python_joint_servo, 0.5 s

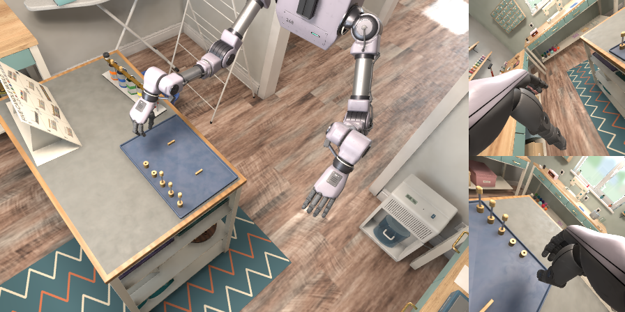R joints 44 1 57 4 -64 -6, 713 -273 162, 0 0 -100, 100 8 0, 27, tips 15 26 124, 22 68 125, 5 68 125, -11 40 66, -27 38 59. L joints 32 28 98 27 -92 4, 592 425 293, 0 0 -100, -100 0 0, 96, tips 15 12 123, 26 -105 124, 5 -106 125, -16 -106 122, -40 -102 103. Torso joints 784. Base. Camera 1248 486 1292, -49 -30 -82, -62 78 9
right.servo_j([0.770, 0.020, 0.997, 0.076, -1.125, -0.102])
right.gripper.move(0.027)
right.move_thumb(0.015, 0.026, 0.124)
right.move_index(0.022, 0.068, 0.125)
right.move_middle(0.005, 0.068, 0.125)
right.move_ring(-0.011, 0.040, 0.066)
right.move_little(-0.027, 0.038, 0.059)
left.servo_j([0.555, 0.482, 1.704, 0.479, -1.598, 0.061])
left.gripper.move(0.096)
left.move_thumb(0.015, 0.012, 0.123)
left.move_index(0.026, -0.105, 0.124)
left.move_middle(0.005, -0.106, 0.125)
left.move_ring(-0.016, -0.106, 0.122)
left.move_little(-0.040, -0.102, 0.103)
torso.move(0.784)
base.move(0.000, 0.000, 0.000)

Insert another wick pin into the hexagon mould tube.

right.servo_j([0.820, -0.025, 0.902, 0.033, -1.078, -0.085])
right.move_ring(-0.012, 0.040, 0.065)
left.servo_j([0.555, 0.483, 1.704, 0.481, -1.598, 0.062])
